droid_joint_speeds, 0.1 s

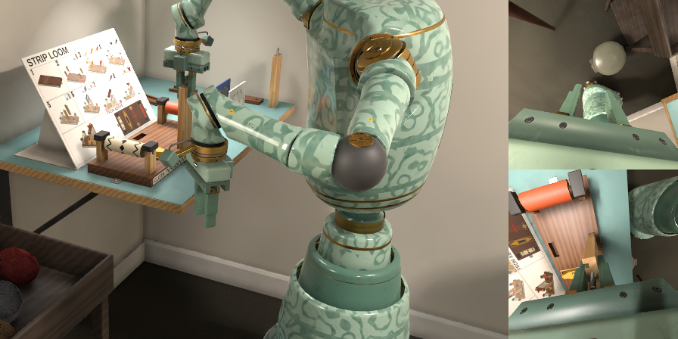R joints -41 135 37 120 124 -69 17, 429 -254 169, 0 0 -100, -86 50 0, 17. L joints 65 66 -60 116 116 -116 100, 431 325 124, 0 0 -100, 26 -97 0, 43. Torso joints 290. Base. Camera 568 1489 741, -17 -90 -40, -98 16 7

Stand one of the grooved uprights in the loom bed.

[-0.04, -0.01, -0.02, 0.02, -0.08, 0.05, 0.01, 1.00, 0.00, 0.00, 0.00, 0.01, 0.00, 0.00, 0.01, 0.61, 0.000, 0.000, 0.000, 0.00]
